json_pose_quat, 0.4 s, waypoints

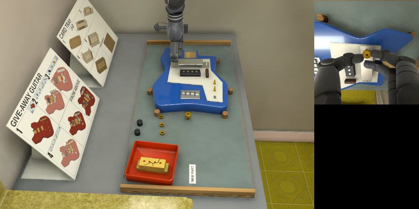R 875 -378 96, -1 0 -100, 22 -97 0, 6, tips 0 -18 159, 15 18 161, -15 3 158. Base. Camera 490 762 911, 29 -68 -67, -93 -35 -5
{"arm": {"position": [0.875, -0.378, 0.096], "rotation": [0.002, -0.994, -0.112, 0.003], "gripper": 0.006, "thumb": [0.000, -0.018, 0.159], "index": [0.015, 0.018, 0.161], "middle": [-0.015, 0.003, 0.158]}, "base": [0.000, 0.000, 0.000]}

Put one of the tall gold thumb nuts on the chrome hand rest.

{"arm": {"position": [0.875, -0.378, 0.087], "gripper": 0.000, "thumb": [0.000, -0.012, 0.156], "index": [0.015, 0.009, 0.156], "middle": [-0.015, 0.004, 0.158]}}
